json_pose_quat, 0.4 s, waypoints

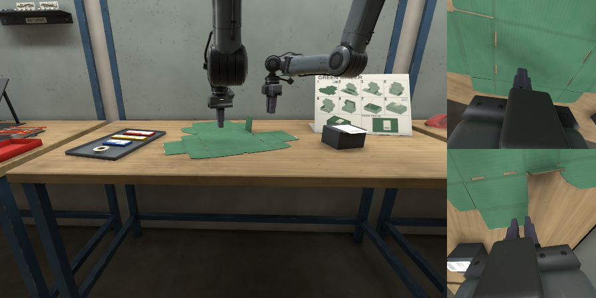R 415 -171 112, 0 0 -100, 99 -10 0, 15. L 396 102 83, 0 0 -100, -16 -99 0, 0. Base. Camera -485 511 323, 85 -40 -34, -44 -90 -2
{"right": {"position": [0.415, -0.171, 0.112], "rotation": [0.003, -0.743, -0.670, 0.000], "gripper": 0.015}, "left": {"position": [0.396, 0.102, 0.083], "rotation": [0.001, 0.997, -0.080, 0.000], "gripper": 0.000}, "base": [0.000, 0.000, 0.000]}

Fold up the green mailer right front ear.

{"right": {"position": [0.401, -0.186, 0.112], "rotation": [0.001, -0.831, -0.556, 0.003], "gripper": 0.011}, "left": {"position": [0.396, 0.102, 0.076]}}
